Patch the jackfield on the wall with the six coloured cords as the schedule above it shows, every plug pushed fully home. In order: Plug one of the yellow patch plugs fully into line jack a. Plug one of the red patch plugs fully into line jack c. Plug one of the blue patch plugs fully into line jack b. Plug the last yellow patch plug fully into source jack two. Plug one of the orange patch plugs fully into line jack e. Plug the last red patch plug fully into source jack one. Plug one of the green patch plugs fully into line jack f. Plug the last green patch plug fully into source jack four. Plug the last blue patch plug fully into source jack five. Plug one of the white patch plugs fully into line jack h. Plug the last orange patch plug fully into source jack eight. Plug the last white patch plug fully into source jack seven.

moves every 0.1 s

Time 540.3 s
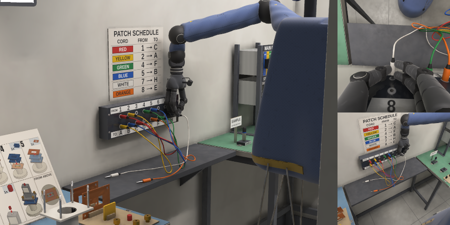C510 R513608855500600500436500423004t500484676i515510677m485511677e616490854

R498498500
hold
hold
hold
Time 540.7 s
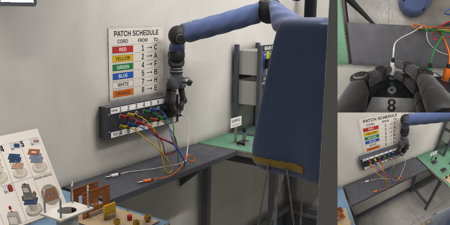C510 R512608855500600500436500423004t500484676i515510677m485511677e616490854

hold
R499498499500500500500t500517493i500486494m500486494
R500498498t500502500i500498500m500499500
R501498498t500499500i500501500m500501500
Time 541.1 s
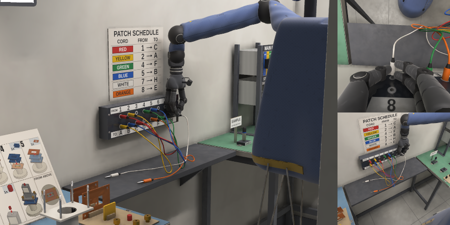C510 R512608855500600500436500423006t500483677i515511678m485511677e616490854

R502498497t500498500i500503500m500503500
R502499497t500497499i500503499m500503499
R503499496t500496499i500508499m500506499
R505500495500499500500t500496499i500507500m500506500
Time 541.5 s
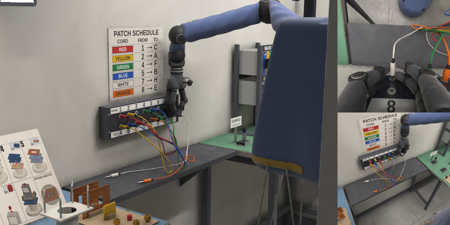C510 R513608855500600500436500423013t500479676i515515677m485515677e617490854

R506500495t500499500m500505501
R506501495500498500500
R505501495
hold
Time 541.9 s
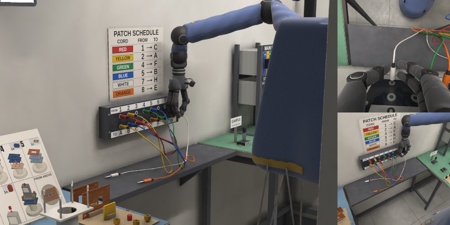C510 R515609853500600500438500421019t500478676i515520678m485520678e619491855

R501498498
hold
hold
Rt500503500i500497500m500497500
Rt500504500i500496500m500496500
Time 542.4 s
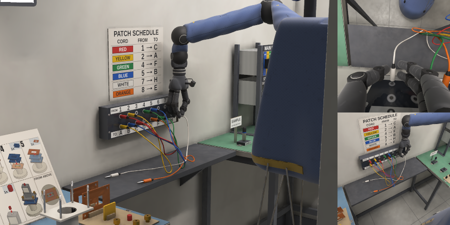C510 R516609853500600500438500421017t500480676i515519678m485519678e619491855

Rt500504500m500496500
Rt500504500i500496500m500496500
Rt500499500i500496500m500496500
Ri500496500m500496500
